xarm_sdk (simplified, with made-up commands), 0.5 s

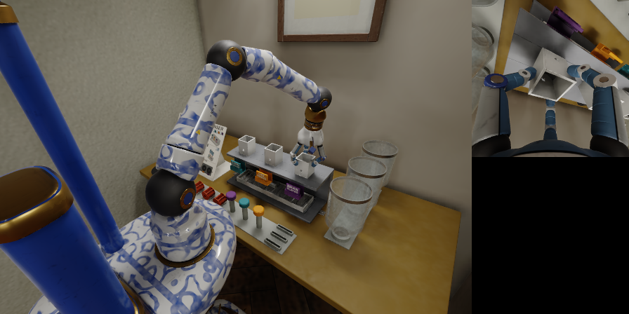R 569 -119 224, 8 13 -99, 8 99 14, 57, tips 0 -33 146, 34 20 146, -33 19 146. Base. Camera -167 -394 716, 65 55 -52, 60 -79 -8
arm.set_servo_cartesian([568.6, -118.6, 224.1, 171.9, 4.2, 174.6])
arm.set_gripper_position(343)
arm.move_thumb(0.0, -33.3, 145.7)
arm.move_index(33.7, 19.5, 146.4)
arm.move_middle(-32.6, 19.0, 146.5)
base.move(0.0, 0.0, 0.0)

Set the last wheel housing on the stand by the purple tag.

arm.set_servo_cartesian([569.0, -118.6, 225.1, 171.9, 4.3, 174.6])
arm.set_gripper_position(356)
arm.move_thumb(0.0, -34.6, 145.7)
arm.move_index(35.1, 20.7, 146.5)
arm.move_middle(-34.0, 19.3, 146.5)
base.move(-0.1, -0.1, 0.0)
